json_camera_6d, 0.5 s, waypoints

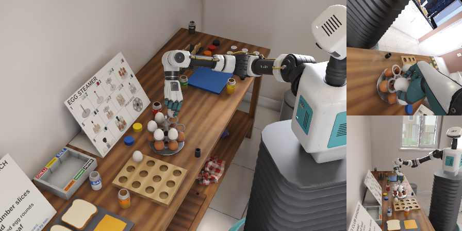R -1 -22 1694, -19 77 61, 27 64 -72, 22, tips 15 21 124, 15 72 125, 7 45 62, -10 43 56, -22 42 51. Base. Camera 1268, -1 -74 -67
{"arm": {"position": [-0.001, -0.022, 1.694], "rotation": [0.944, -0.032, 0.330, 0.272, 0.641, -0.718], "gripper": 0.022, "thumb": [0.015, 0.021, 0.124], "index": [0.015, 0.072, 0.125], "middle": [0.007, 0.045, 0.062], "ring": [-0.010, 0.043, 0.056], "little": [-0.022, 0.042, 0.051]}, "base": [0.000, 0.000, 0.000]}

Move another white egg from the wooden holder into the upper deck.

{"arm": {"position": [0.000, -0.003, 1.709], "rotation": [0.944, -0.032, 0.330, 0.272, 0.641, -0.718], "gripper": 0.007, "thumb": [0.017, 0.036, 0.121], "index": [0.016, 0.058, 0.122], "middle": [0.007, 0.045, 0.062], "ring": [-0.010, 0.043, 0.056], "little": [-0.021, 0.042, 0.051]}, "base": [0.000, 0.000, 0.000]}
